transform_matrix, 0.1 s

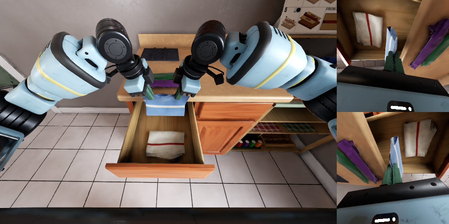R 544 -37 972, 22 26 -94, -97 0 -23, 3. L 539 68 976, 22 -26 -94, 97 -5 24, 3. Base. Head 0 49. Camera 209 0 1256, 66 0 -75, 0 -100 0
right matrix: 0.066 -0.972 0.224 0.544 -0.965 -0.005 0.263 -0.037 -0.255 -0.234 -0.938 0.972; gripper: 0.003
left matrix: 0.113 0.968 0.222 0.539 0.965 -0.054 -0.256 0.068 -0.236 0.243 -0.941 0.976; gripper: 0.003
base: 0.000 0.000 0.000
head: 0.001 0.848

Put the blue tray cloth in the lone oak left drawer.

right matrix: 0.051 -0.982 0.184 0.544 -0.967 -0.003 0.254 -0.035 -0.249 -0.191 -0.950 0.945; gripper: 0.000
left matrix: 0.108 0.978 0.180 0.540 0.967 -0.061 -0.249 0.069 -0.233 0.201 -0.952 0.949; gripper: 0.005
head: 0.003 0.848
